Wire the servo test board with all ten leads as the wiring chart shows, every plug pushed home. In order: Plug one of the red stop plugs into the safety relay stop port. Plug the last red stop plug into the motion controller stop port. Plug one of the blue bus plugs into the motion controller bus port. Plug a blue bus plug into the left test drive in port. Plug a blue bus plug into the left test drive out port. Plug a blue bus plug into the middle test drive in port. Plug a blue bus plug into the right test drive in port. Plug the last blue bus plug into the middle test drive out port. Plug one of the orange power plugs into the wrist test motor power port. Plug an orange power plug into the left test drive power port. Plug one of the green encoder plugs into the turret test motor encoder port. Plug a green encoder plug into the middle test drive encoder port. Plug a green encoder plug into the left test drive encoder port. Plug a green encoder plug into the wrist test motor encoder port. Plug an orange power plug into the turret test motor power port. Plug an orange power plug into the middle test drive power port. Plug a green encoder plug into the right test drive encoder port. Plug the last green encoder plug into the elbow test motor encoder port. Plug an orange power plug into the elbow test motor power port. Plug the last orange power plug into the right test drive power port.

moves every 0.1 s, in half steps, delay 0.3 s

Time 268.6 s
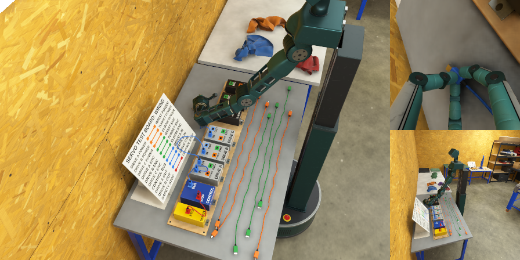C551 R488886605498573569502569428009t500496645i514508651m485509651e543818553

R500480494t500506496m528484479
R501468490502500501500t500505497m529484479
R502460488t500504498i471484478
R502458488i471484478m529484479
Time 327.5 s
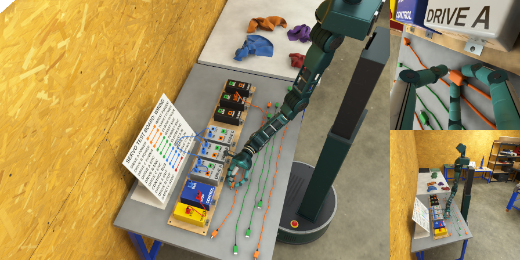C551 R525885474456567440539574555025t500479652i518510653m482511652e600814539

R498504501t500521489i473485482m526485483
Rt500512494i478487486m523487486
Rt500514491i468482475m532481476
Rt500516489i466480471m535480472
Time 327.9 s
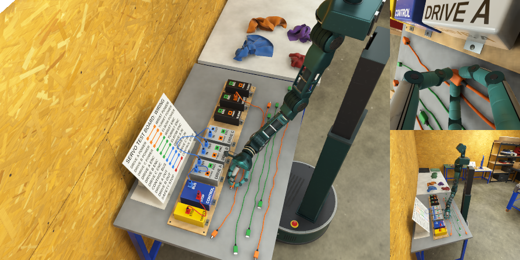C551 R525886474456567440539574554013t500490648i514508651m484509651e599814539

R499498502
R501490504t500515490
R503476509
R505462512
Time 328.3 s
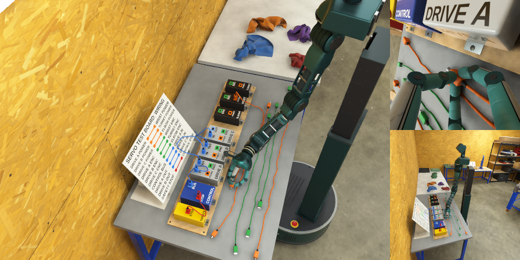C551 R525885474456567440539574554009t500495645i513508651m485509651e599814539

R507456512
R505458512
R503468509
R500480506
